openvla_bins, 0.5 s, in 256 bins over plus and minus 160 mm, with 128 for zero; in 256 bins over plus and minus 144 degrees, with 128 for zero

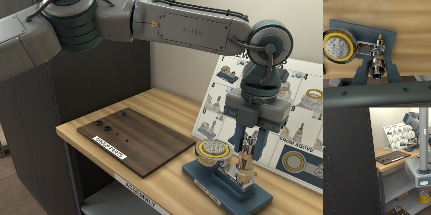R 181 88 550, 0 89 45, 75 30 -58, 31. Camera 468, 0 -89 -45

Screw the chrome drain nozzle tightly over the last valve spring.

128 128 128 128 128 128 103
